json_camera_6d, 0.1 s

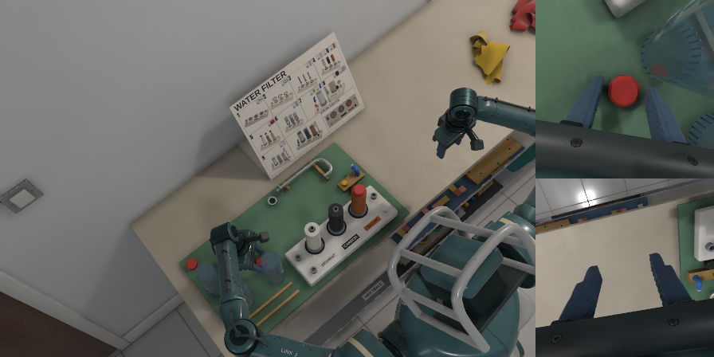R 501 -87 1486, 13 46 88, -78 60 -20, 54. L -23 250 1629, 46 45 77, -11 89 -45, 47. Base. Camera 2393, -13 -46 -88
{"right": {"position": [0.501, -0.087, 1.486], "rotation": [0.618, 0.656, -0.434, -0.775, 0.601, -0.196], "gripper": 0.054}, "left": {"position": [-0.023, 0.250, 1.629], "rotation": [0.880, -0.122, -0.459, -0.113, 0.885, -0.451], "gripper": 0.047}, "base": [0.000, 0.000, 0.000]}

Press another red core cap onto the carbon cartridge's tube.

{"right": {"position": [0.501, -0.087, 1.486], "rotation": [0.618, 0.656, -0.434, -0.775, 0.600, -0.196], "gripper": 0.054}, "left": {"position": [-0.022, 0.251, 1.632], "rotation": [0.880, -0.121, -0.459, -0.113, 0.886, -0.450], "gripper": 0.047}, "base": [0.000, 0.000, 0.000]}
